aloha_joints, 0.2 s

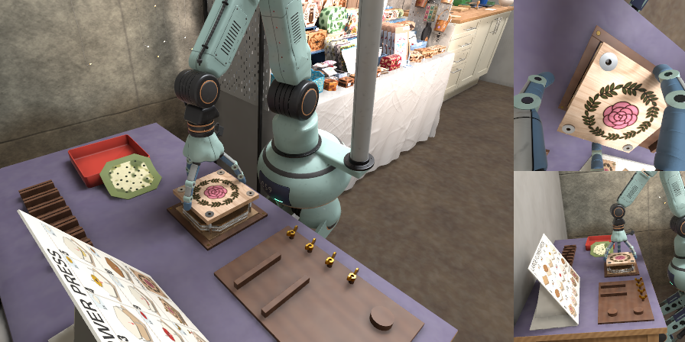R joints -8 0 129 1 39 -82, 323 57 65, 1 4 -100, 1 100 4, 142, tips 0 -79 146, 81 40 142, -81 41 141. Torso joints 149. Base. Camera 690 650 560, -56 -62 -54, -75 66 1
[-0.143, -0.003, 2.246, 0.017, 0.688, -1.439, 1.00, 0.000, -0.079, 0.146, 0.081, 0.040, 0.142, -0.081, 0.041, 0.141, 0.149, 0.000, 0.000, 0.000]

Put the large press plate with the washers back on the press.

[-0.142, 0.005, 2.251, 0.020, 0.676, -1.442, 1.00, 0.000, -0.079, 0.146, 0.065, 0.038, 0.148, -0.065, 0.038, 0.147, 0.149, 0.000, 0.000, 0.000]
